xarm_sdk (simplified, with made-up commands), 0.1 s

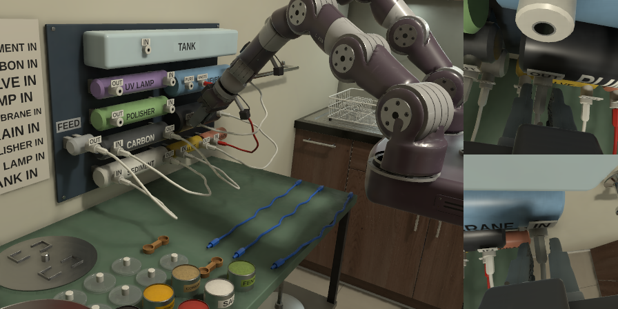R 671 -221 1176, 65 -27 -71, -1 -94 35, 21. L 677 0 1063, 65 1 -76, -1 -100 -3, 21. Base. Camera -69 1041 1398, 49 -81 -32, -85 -53 6
right.set_servo_cartesian([671.4, -221.4, 1176.3, 153.5, -37.8, 16.6])
right.set_gripper_position(191)
left.set_servo_cartesian([677.5, -0.1, 1063.3, -178.0, -40.2, -1.9])
left.set_gripper_position(188)
base.move(0.0, 0.0, 0.0)

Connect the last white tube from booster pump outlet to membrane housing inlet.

right.set_servo_cartesian([669.2, -220.9, 1177.5, 153.5, -37.7, 16.6])
right.set_gripper_position(234)
left.set_servo_cartesian([676.1, 0.0, 1064.0, -178.0, -40.2, -2.0])
base.move(-0.1, 0.0, 0.0)
